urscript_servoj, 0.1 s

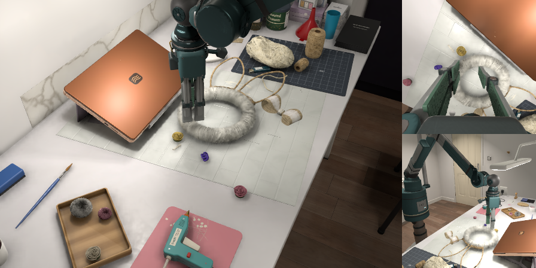R joints 4 51 130 -1 90 -42, 1007 -69 845, 0 -1 -100, 62 -79 1, 54. Torso joints 174. Camera 553 711 1589, 35 -64 -69, -88 -48 0
servoj([0.0676, 0.8845, 2.2630, -0.0102, 1.5725, -0.7304])
rq_move(171)
set_torso([0.174])

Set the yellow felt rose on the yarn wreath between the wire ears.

servoj([0.0286, 0.9036, 2.2592, 0.0010, 1.5691, -0.8561])
rq_move(167)
